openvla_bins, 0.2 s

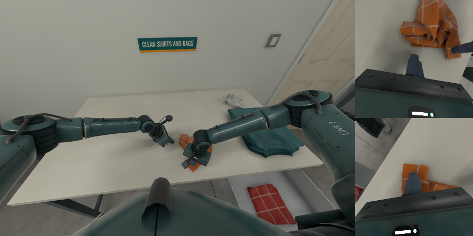R 79 224 589, -6 69 72, -88 -38 29, 0. L -29 127 642, 49 49 72, 37 63 -69, 0. Base. Head -7 43. Camera 1380, 0 -73 -68

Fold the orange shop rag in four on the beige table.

128 128 128 128 128 128 0 136 128 130 128 121 124 0 128 128 128 128 128
